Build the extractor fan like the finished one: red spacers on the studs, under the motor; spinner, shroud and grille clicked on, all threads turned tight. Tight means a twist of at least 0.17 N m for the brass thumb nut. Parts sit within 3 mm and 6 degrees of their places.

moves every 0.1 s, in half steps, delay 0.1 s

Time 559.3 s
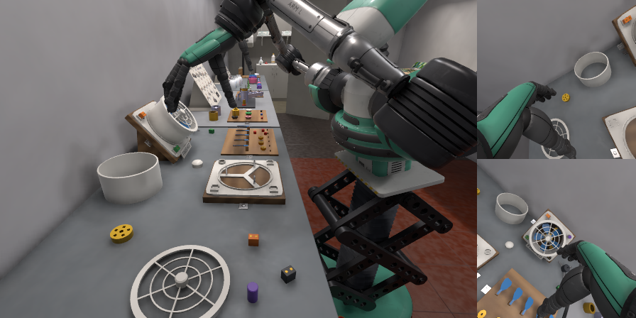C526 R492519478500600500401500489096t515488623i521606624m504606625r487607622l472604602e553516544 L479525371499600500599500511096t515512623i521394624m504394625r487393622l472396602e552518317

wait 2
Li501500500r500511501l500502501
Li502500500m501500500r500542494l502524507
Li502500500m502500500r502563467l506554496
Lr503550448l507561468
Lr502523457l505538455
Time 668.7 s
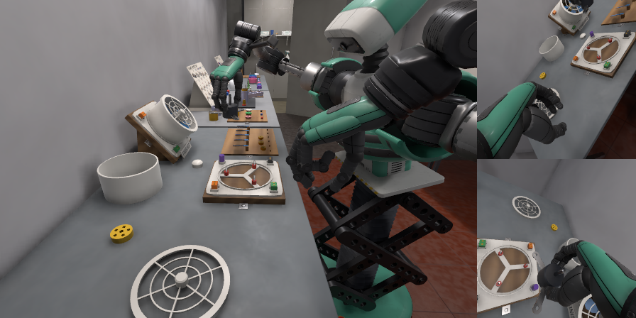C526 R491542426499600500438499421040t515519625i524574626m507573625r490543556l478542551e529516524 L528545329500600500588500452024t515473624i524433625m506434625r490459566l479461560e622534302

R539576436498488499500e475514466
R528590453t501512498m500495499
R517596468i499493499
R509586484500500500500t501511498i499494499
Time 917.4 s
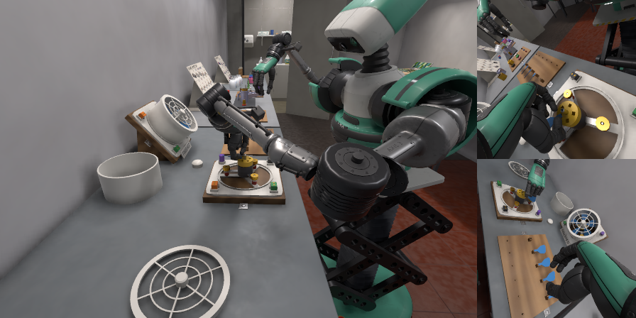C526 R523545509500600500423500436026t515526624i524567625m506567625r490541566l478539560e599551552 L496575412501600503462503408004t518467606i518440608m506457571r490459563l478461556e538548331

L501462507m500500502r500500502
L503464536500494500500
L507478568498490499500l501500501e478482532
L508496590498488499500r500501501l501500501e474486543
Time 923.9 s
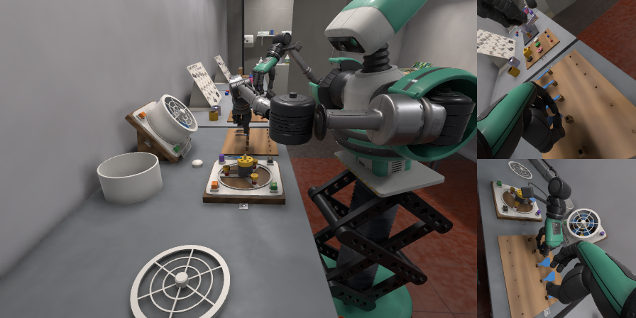C526 R524545509500600500423500436026t515526624i524567625m506567625r490541566l478539560e599551552 L503580481500600500495500400000t518464606i519445607m507456565r490458558l478459552e525536377

L501496498
L500484485498494499500
L497474466498488499500
L494474435497478501500
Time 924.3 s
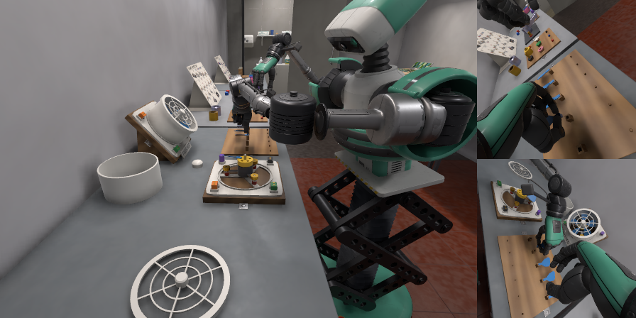C526 R523545509500600500423500436026t515526624i524567625m506567625r490541566l478539560e599551552 L503578479500600500497500400000t518464606i519446607m507456565r490458557l478459552e525535376

L493480411497470501500e505468409
L492482397496464498500e513466399
L492482393496464498500e521470401
L490482392496464500500e528472406
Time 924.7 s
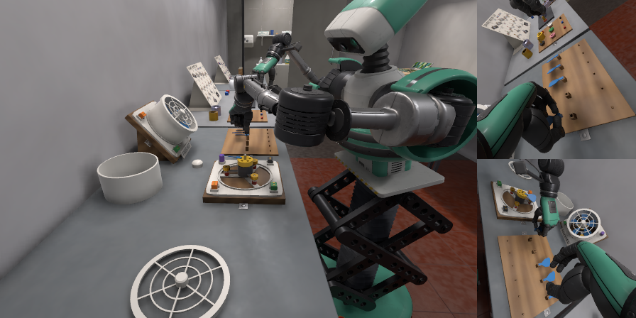C526 R523545509500600500423500436026t515526624i524567625m506567625r490541566l478539560e599551552 L501574460500600498519498402000t518464606i519446607m507456565r490458557l478459552e526529359

L490484392494462500500e534474412
L491484395494462498500e539478416
L491482395494462498500e543480421
L490486392494462498500e546488426
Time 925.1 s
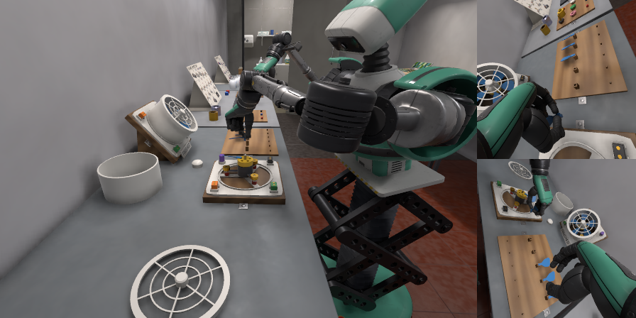C526 R524545509500600500423500436026t515526624i524567625m506567625r490541566l478539560e599550552 L499571438501600496545496411000t518464606i519446607m507456565r490458557l478459552e533524340

L490482392494464498500e551488428
L489484394494464498500e553490433
L489484400496466498500e555490440
L492498419496472498500
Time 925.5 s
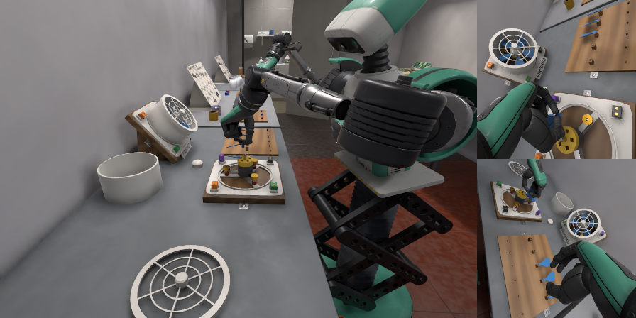C526 R523545509500600500423500436026t515526624i524567625m506567625r490541566l478539560e599551552 L497567416503600494567493426000t518464606i519446607m507456565r490458557l478459552e543522324

L496510442497480497500
L497524471497490497500
L497526490498496499500
L500518500
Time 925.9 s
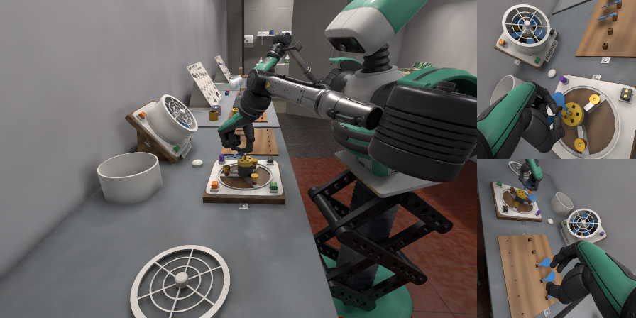C526 R524545509500600500423500436026t515526624i524567625m506567625r490541566l478539560e599551552 L497570406506600493575491435000t518464606i519446607m507456565r490458557l478459552e550522317

L500506500
hold
hold
L500502500504494495500
L500504500510488491500
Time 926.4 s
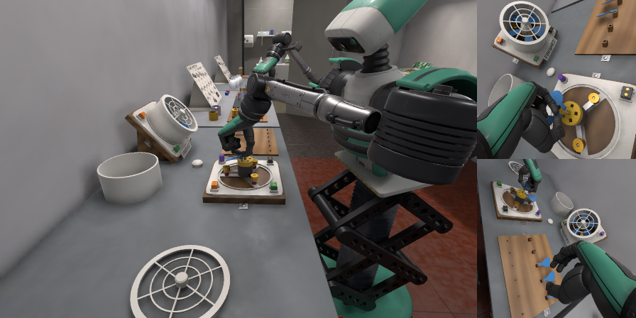C526 R524545509500600500423500436026t515526624i524567625m506567625r490541566l478539560e599551552 L497572406506600493576491435000t518464606i519446607m507456565r490458557l478459552e550523317

hold
hold
L500500500500498500500
hold
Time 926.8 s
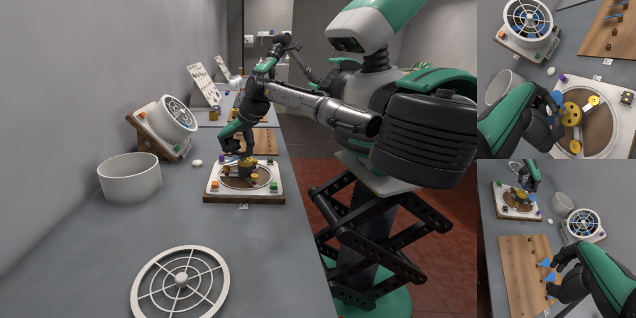C526 R524545509500600500423500436026t515526624i524567625m506567625r490541566l478539560e599551552 L497572406510600498578491439000t518464606i519446607m507456565r490458557l478459552e551524316

hold
L500504500
L500508500498502499500
L502510501
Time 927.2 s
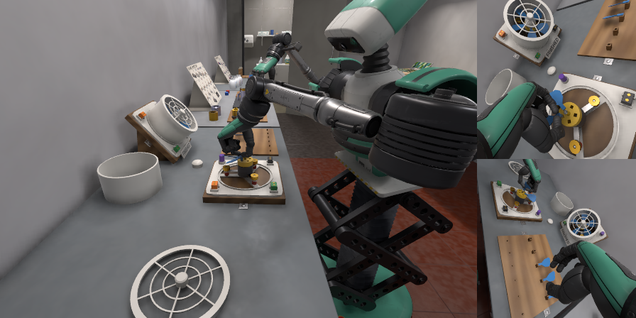C526 R524545509500600500423500436026t515526624i524567625m506567625r490541566l478539560e599551552 L497573406510600498579491439000t518464606i519446607m507456565r490458557l478459552e551524316

L500508500
hold
L500502500
hold
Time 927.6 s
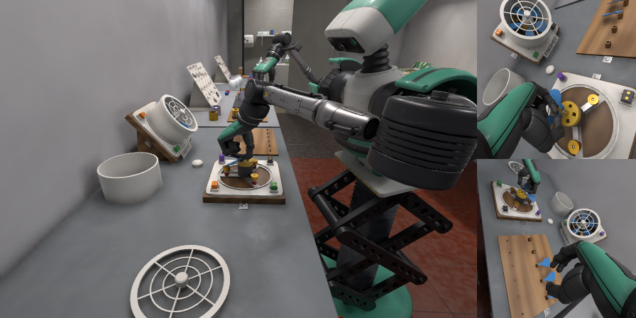C526 R523545509500600500423500436026t515526624i524567625m506567625r490541566l478539560e599551552 L497574406510599497578490439000t518464606i519446607m507456565r490458557l478459552e550525317

hold
hold
L500502500
L500506500
L500508500
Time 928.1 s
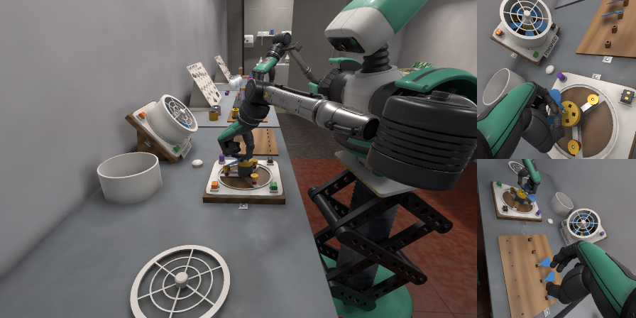C526 R524545509500600500423500436026t515526624i524567625m506567625r490541566l478539560e599551552 L497574406510599497578490439000t518464606i519446607m507456565r490458557l478459552e550525317

L500508500t499497499i500503499
Lt500499500i500501500
L501508498t500501500i500499500
L501508498i500498500
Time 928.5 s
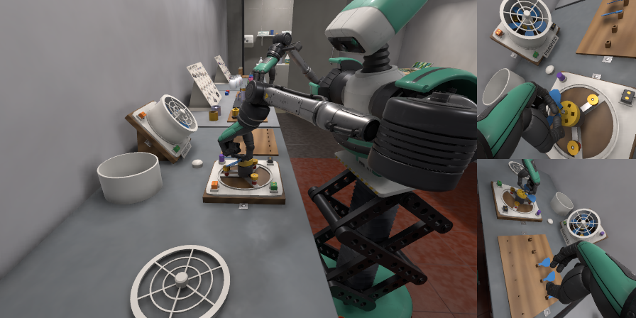C526 R524545509500600500423500436026t515526624i524567625m506567625r490541566l478539560e599551552 L497575406509600497578491439000t517465607i519446607m507456565r490458557l478459552e550525316

L501508498498500499500t500502499i500497500
Lt500503500i499496501
Lt500501500i499495501
hold
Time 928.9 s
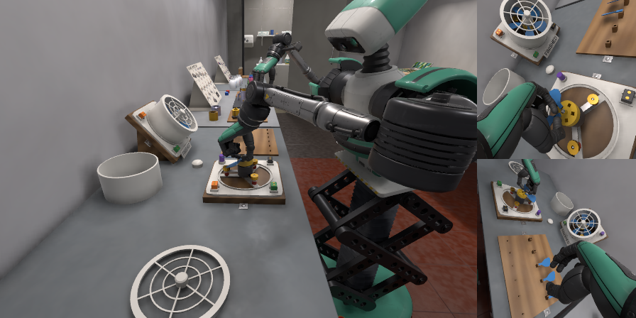C526 R524545509500600500423500436026t515526624i524567625m506567625r490541566l478539560e599551552 L497575406509600497578491439001t517467606i519445606m507456565r490458557l478459552e550526316

Li499495502
Li500495503
Li500495503
Li500495503
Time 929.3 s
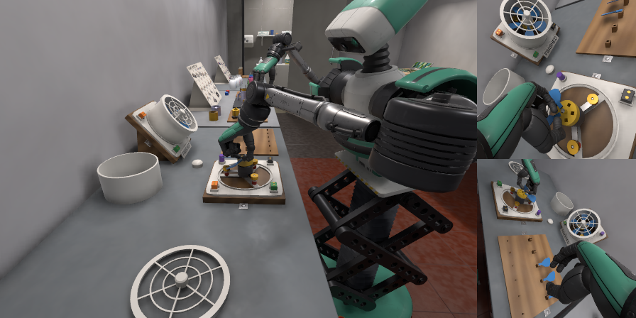C526 R524545509500600500423500436026t515526624i524567625m506567625r490541566l478539560e599551552 L497575406509600497578491439002t517467606i519444606m507456565r490458557l478459552e550526316

Li499495503
L499504502i499494503
L499500502
Li499494503
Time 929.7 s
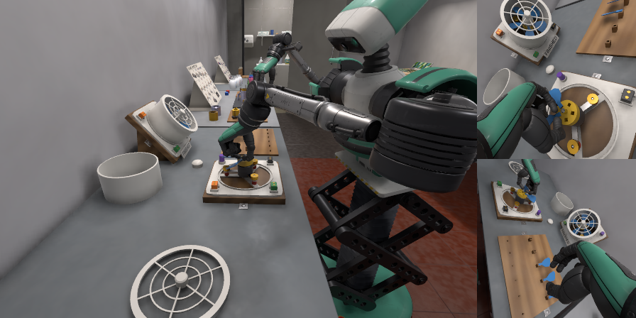C526 R524545509500600500423500436026t515526624i524567625m506567625r490541566l478539560e599551552 L497575406509600497578491439003t517467606i519442607m507456565r490458557l478459552e550526316

hold
Li500499501
hold
Li500500501
Li500501500
Li500501500
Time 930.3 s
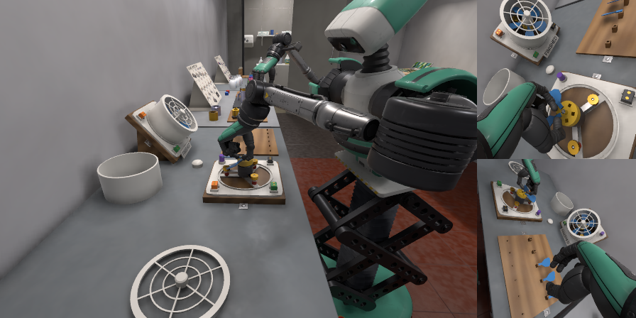C526 R524545509500600500423500436026t515526624i524567625m506567625r490541566l478539560e599551552 L497575406509600497578491439004t517467606i519439609m507456565r490458557l478459552e550525316

Li500501500
Li500501500
Li500502500
hold
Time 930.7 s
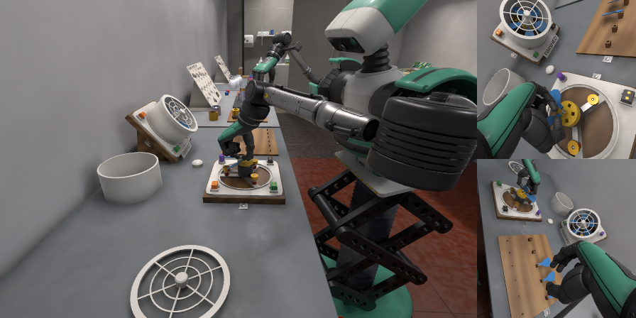C526 R524545509500600500423500436026t515526624i524567625m506567625r490541566l478539560e599551552 L497575406509600497578491439004t517467606i519440608m507456565r490458557l478459552e550525316

hold
Li500501499
hold
hold
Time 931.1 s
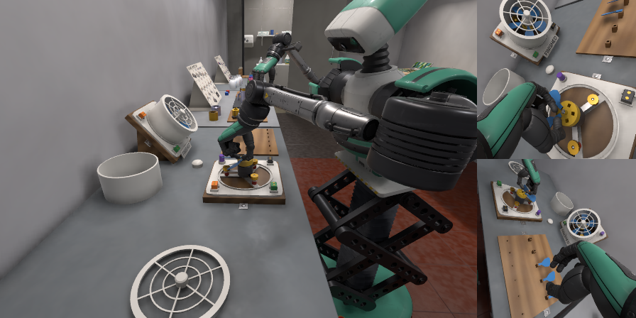C526 R524545509500600500423500436026t515526624i524567625m506567625r490541566l478539560e599551552 L497575406509599497578490439003t517467606i519442608m507456565r490458557l478459552e550525317

hold
R500484500
R500466500
R500454500
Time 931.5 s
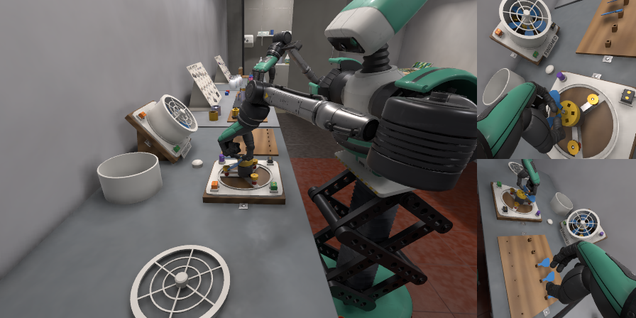C526 R524543509500600500423500436026t515526624i524567625m506567625r490541566l478539560e598550552 L497575406509599496578490439003t517467606i519442607m507456565r490458557l478459552e550525317

R501450498
R501454498
R501464498
R500480500
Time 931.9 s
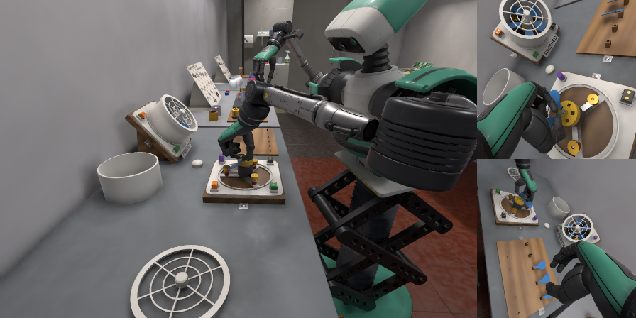C526 R524534509500600500423500436026t515526624i524567625m506567625r490541566l478539560e593545553 L497575406509599496578490439003t517467606i519442607m507456565r490458557l478459552e550525317

hold
Li500499500
hold
Li501499500
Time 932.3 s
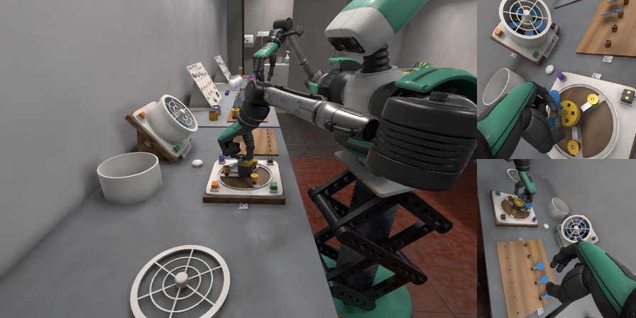C526 R524532509500600500423500436026t515526624i524567625m506567625r490541566l478539560e591544554 L497575406509599496578490439003t517467606i519442607m507456565r490458557l478459552e550525317

hold
Rt499499501i499502501
Rt499491502i498511503m499493496
Rt500478502i497525502m499482478
Rt500469499i494531498m499479463
Rt501471497i497526496m499488461
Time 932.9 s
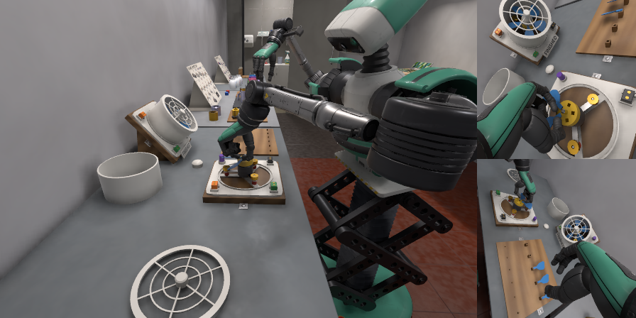C526 R524532509500600500423500436037t515517626i522580628m507557617r490541566l478539560e591544554 L497575406510599496578490439003t517467606i520442607m507456565r490458557l478459552e550525316

Rm500494476 Li499500501
Rt500492498i496506498m501499488
Rm501499494
hold
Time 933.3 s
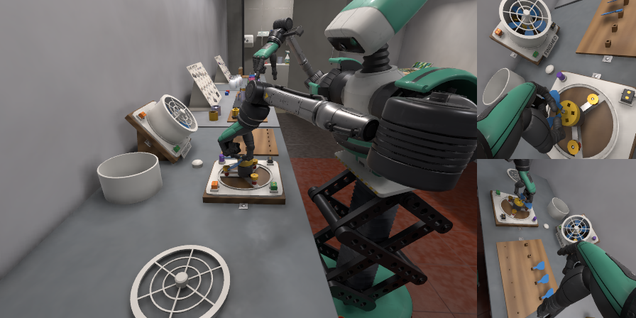C526 R524532509500600500423500436071t515488623i518606624m505544578r490541566l478539560e591544554 L497575406510599497578490439003t517467606i519442607m507456565r490458557l478459552e550525316

R498496499500498500500t500502501i499497501 L501488498
R497492497500496500500t500509503i500491503m500500497r500500499l501501498 L501466498
R493498495500492500500t500504501i500496501m500500499r500499500l501500500 L509452482500498500500i499498500m500500502r500501502l500501501
R490512494500488500500t500514503i500487503m500500499r500500499l501500499 L527450455501496503500m500501505r500501504l500500503e549484464
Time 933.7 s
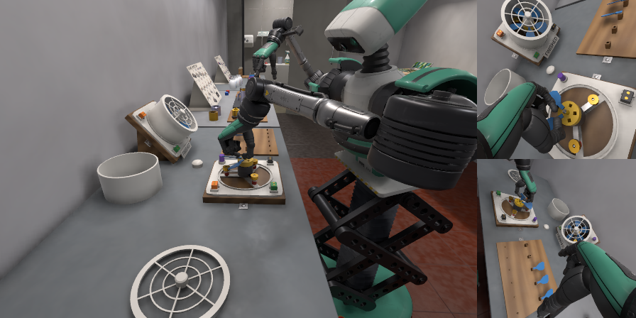C526 R523531508500600500424500435068t515491624i515602625m506544574r490541565l478539559e590543554 L497572406510599496578490439003t517467606i519442608m507456565r490458557l478459552e550524316

R489524491500486500500t500500499i500501500m500500501r500500501l500500501 L544456429501496503500m500500506l500500504
R489530489500484500500t500505501i500494501e503510499 L554462416501496503500m500500506l500501503
R487532488500484500500t500513501i500485501m500500498r500500498l500500498e498512499 L556468411501496503500m500500504r500500502l500501502
R485532489499484502500t500501499i500501499m500500501r500500501l501500500e503506499 L556472411501496503500r500500502l500500502
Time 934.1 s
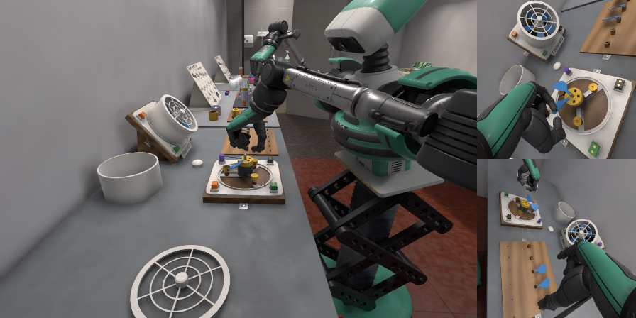C526 R521536507500600500431500428057t515498625i515596627m506544574r490540566l479539559e590544554 L504563393507600497580492441004t517467606i518440608m507456571r490459561l478459556e564523307

R486534492500484500500i500504497m500500501r500500501l500500501e504502500 L556472411501494503500m500500502r500500502l501500502
R486532492500484500500t500495498e500502500 L556470411r500500502
R487532490500484500500t500501499i500500497e496502500 L556472411499496502500r500500502
R487530490499484502500t500504498i500501499 L554472410499496502500l500501501
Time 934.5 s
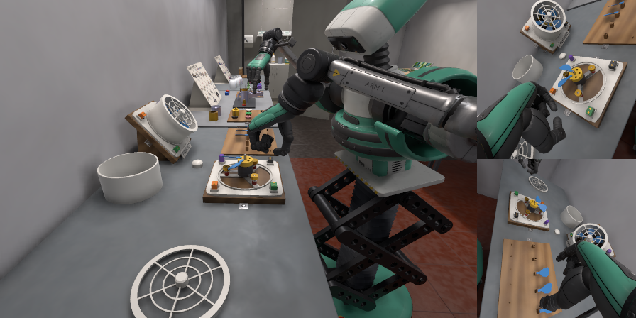C526 R518543505500600500440500420052t515500625i515590626m506544574r490540566l478539560e590544554 L516557374505600499583495444004t517467606i518440608m507457574r490459563l478460558e587528299

R487532490500486500500t500506495i500495493 L554470410501494503500
R487532490500486500500t500507497i500494498 L557468409501494503500r500501501
R487532490500484500500t500513501i500486500m500500498r500500498l501500498 L557470409l501500501
R487532490499484502500t500500499i500498494m500499500r500500499l501500500 L555470408499496502500r500501501
